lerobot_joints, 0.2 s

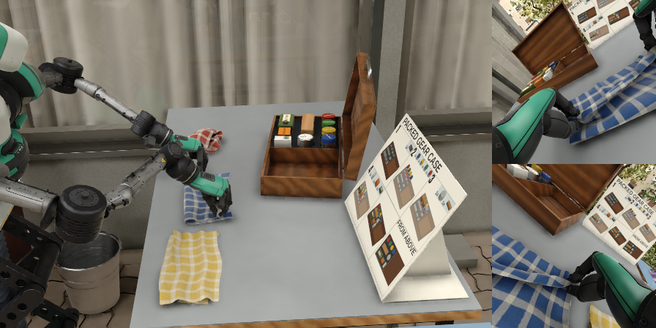R joints 76 14 -83 81 30 -70 74, 600 51 846, 9 6 -99, 100 1 9, 0, tips 14 37 126, 23 48 125, 7 48 126, -10 43 56, -22 42 51. L joints 61 74 -76 116 21 -43 74, 542 281 841, 27 -6 -96, -96 -4 -27, 0, tips 14 -39 125, 25 -48 125, 6 -49 125, -10 -43 56, -22 -42 51. Torso joints 235. Base. Camera 621 -1340 1702, 4 89 -46, 100 -6 -3
{"right_j1.pos": 76.1, "right_j2.pos": 14.3, "right_j3.pos": -82.7, "right_j4.pos": 81.3, "right_j5.pos": 30.0, "right_j6.pos": -69.9, "right_j7.pos": 73.8, "right_grip.pos": 0, "right_thumb_x.pos": 13.8, "right_thumb_y.pos": 37.1, "right_thumb_z.pos": 125.5, "right_index_x.pos": 23.1, "right_index_y.pos": 48.0, "right_index_z.pos": 124.9, "right_middle_x.pos": 6.9, "right_middle_y.pos": 47.7, "right_middle_z.pos": 125.6, "right_ring_x.pos": -9.9, "right_ring_y.pos": 42.7, "right_ring_z.pos": 56.1, "right_little_x.pos": -21.8, "right_little_y.pos": 41.6, "right_little_z.pos": 51.0, "left_j1.pos": 61.4, "left_j2.pos": 74.4, "left_j3.pos": -76.4, "left_j4.pos": 115.6, "left_j5.pos": 21.4, "left_j6.pos": -42.5, "left_j7.pos": 74.3, "left_grip.pos": 0, "left_thumb_x.pos": 13.6, "left_thumb_y.pos": -38.9, "left_thumb_z.pos": 124.7, "left_index_x.pos": 25.0, "left_index_y.pos": -48.3, "left_index_z.pos": 125.1, "left_middle_x.pos": 6.3, "left_middle_y.pos": -48.5, "left_middle_z.pos": 125.3, "left_ring_x.pos": -10.2, "left_ring_y.pos": -43.2, "left_ring_z.pos": 55.8, "left_little_x.pos": -21.8, "left_little_y.pos": -41.5, "left_little_z.pos": 51.1, "t1.pos": 235.0, "forward.pos": 0.0, "left.pos": 0.0, "turn_left.pos": 0.0}

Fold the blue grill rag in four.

{"right_j1.pos": 76.1, "right_j2.pos": 14.2, "right_j3.pos": -82.7, "right_j4.pos": 81.2, "right_j5.pos": 30.0, "right_j6.pos": -69.8, "right_j7.pos": 73.8, "right_grip.pos": 0, "right_thumb_x.pos": 16.5, "right_thumb_y.pos": 56.9, "right_thumb_z.pos": 118.7, "right_index_x.pos": 20.7, "right_index_y.pos": 39.9, "right_index_z.pos": 122.3, "right_middle_x.pos": 5.7, "right_middle_y.pos": 40.5, "right_middle_z.pos": 121.9, "right_ring_x.pos": -10.0, "right_ring_y.pos": 42.9, "right_ring_z.pos": 55.9, "right_little_x.pos": -21.5, "right_little_y.pos": 41.6, "right_little_z.pos": 50.9, "left_j1.pos": 62.7, "left_j2.pos": 73.6, "left_j3.pos": -76.6, "left_j4.pos": 114.6, "left_j5.pos": 25.4, "left_j6.pos": -43.2, "left_j7.pos": 70.5, "left_grip.pos": 1, "left_thumb_x.pos": 16.9, "left_thumb_y.pos": -55.5, "left_thumb_z.pos": 118.5, "left_index_x.pos": 21.5, "left_index_y.pos": -40.4, "left_index_z.pos": 121.7, "left_middle_x.pos": 5.5, "left_middle_y.pos": -41.8, "left_middle_z.pos": 121.8, "left_ring_x.pos": -10.3, "left_ring_y.pos": -43.5, "left_ring_z.pos": 55.6, "left_little_x.pos": -21.3, "left_little_y.pos": -41.5, "left_little_z.pos": 51.1, "t1.pos": 235.0, "forward.pos": 0.1, "left.pos": 0.0, "turn_left.pos": 0.0}
